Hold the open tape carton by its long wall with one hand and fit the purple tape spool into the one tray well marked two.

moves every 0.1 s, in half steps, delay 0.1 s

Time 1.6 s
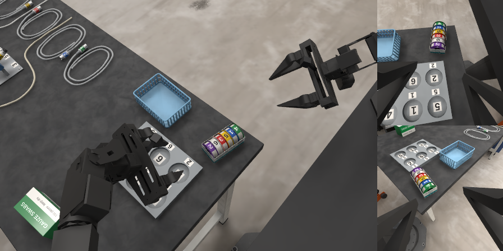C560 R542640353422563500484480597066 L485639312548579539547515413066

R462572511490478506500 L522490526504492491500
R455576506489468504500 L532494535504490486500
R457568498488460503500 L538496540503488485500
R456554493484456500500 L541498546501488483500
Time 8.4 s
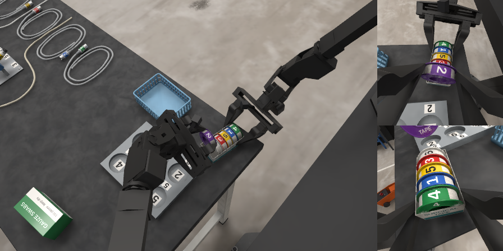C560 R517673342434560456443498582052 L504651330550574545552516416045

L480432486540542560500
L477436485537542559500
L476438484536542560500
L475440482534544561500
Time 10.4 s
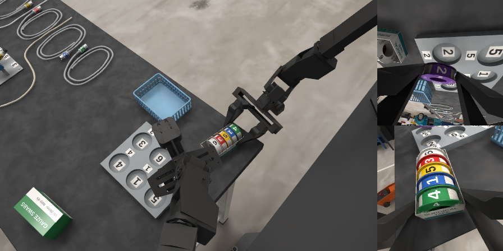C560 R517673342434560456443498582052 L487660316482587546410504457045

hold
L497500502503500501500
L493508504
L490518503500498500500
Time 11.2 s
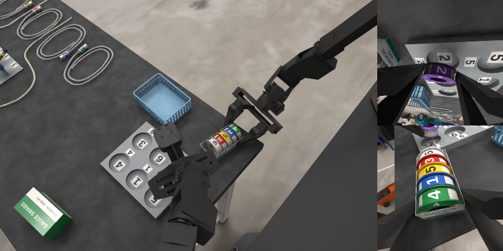C560 R517673342434560456443498582052 L486666316480587546410502457045

L496518509
hold
hold
L498494508503500498500
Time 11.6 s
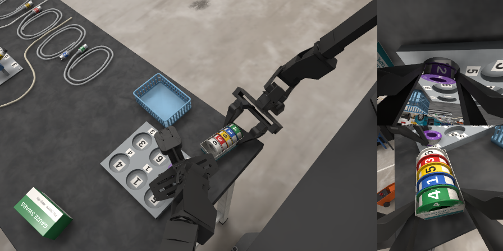C560 R517673342434560456443498582052 L486670317480587546410502457045

hold
hold
L499494505
L501476509506500499500
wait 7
L501476509506500499510
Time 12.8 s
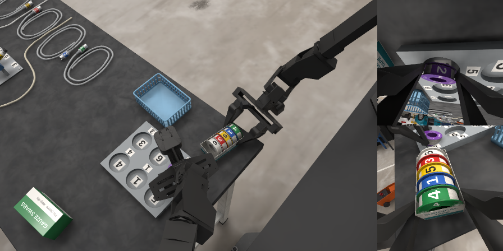C560 R517673342434560456443498582052 L486670317480587546410502457045

L501476509506500499509
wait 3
L501464509
L500444512509500499512
L499414503513500499500
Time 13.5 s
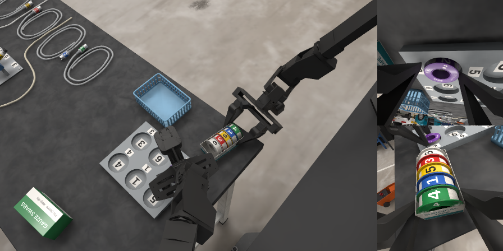C560 R517673342434560456443498582052 L486670317480587546410502457054

L503382489517500501500
L502358468524500505500
L500354444527500507500
L497368425531502509500
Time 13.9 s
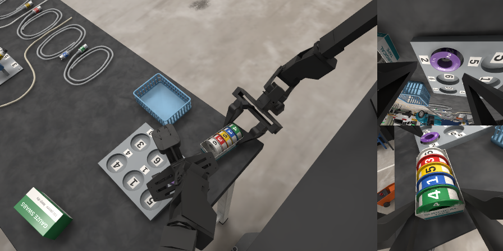C560 R517673342434560456443498582052 L486662315479585548410503457066

L496382411531502509500
L498402410530504508500
L499420419525504506500
L499440443519504505500
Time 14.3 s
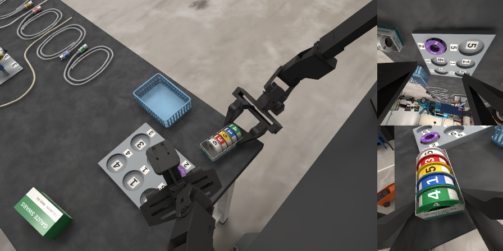C560 R517673342434560456443498582052 L485648302474578558410503456066

L501454467
hold
L502470496
R493484500500500504500
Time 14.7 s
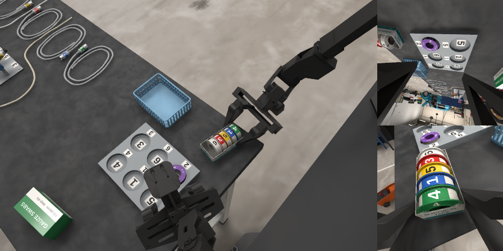C560 R517673342434560456443498582052 L484644294473574562410503457066

hold
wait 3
R493484500500500504514
hold
hold
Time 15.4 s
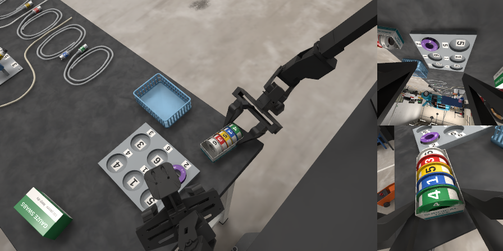C560 R517673342434560456443498582057 L484644294473574562410503457066

hold
R498474504
R508452509
R527426519500500507500
R551392531
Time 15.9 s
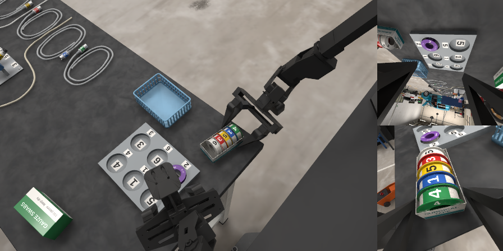C560 R518673342434561455443499582066 L484644294473574562410503457066

R573374533
R590370530
R592380522502500508500
R584400516
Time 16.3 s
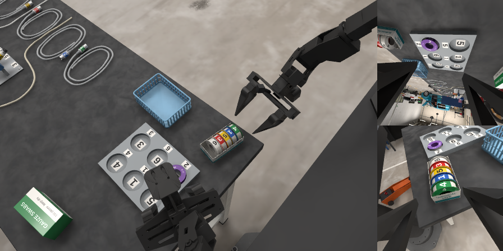C560 R528660346434560455444499583066 L484644294473574562410503457066

R565424508
R540448504
hold
R507474500
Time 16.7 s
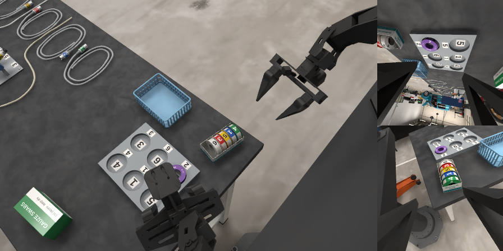C560 R539650348433560456444498583066 L484644294473574562410503457066

R503478501
hold
hold
hold
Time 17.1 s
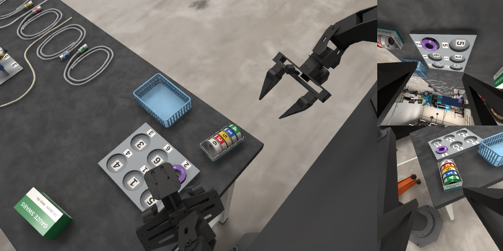C560 R540649349434560456443498582066 L484644294473574562410503457066

hold
hold
hold
hold
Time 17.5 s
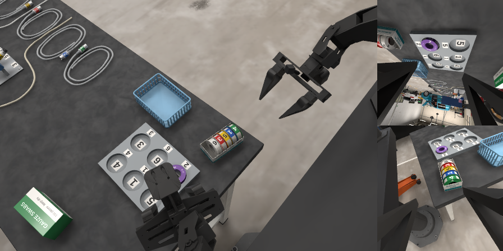C560 R540649349434560456443498582066 L484644294473574562410503457066

hold
hold
hold
hold
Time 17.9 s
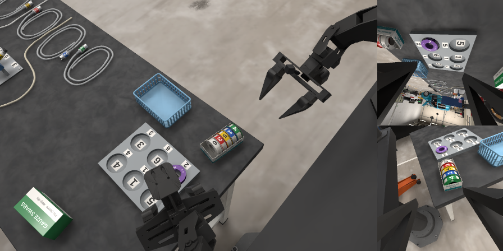C560 R540649349434560456443498582066 L484644294473574562410503457066

done
